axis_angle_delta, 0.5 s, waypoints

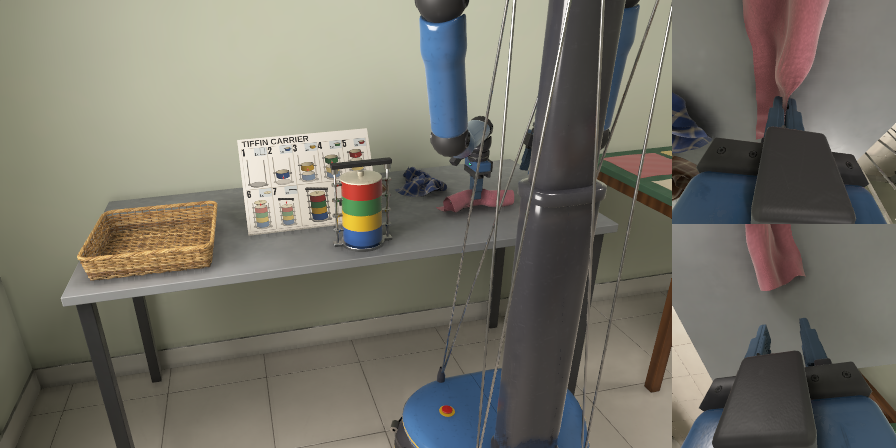R 423 -254 113, 0 25 -97, 100 -1 0, 44. L 409 -62 50, 0 -1 -100, -100 1 0, 7. Base. Camera -1108 702 715, 89 -17 -42, -21 -98 -4

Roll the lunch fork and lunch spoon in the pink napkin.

right position: 0.0 0.0 0.0; rotation: 0.98 0.18 -0.02 0.7
left position: -2.1 0.0 -2.1; rotation: 0.97 0.23 0.04 0.9; gripper: 0.6
base: 0.0 0.0 0.0
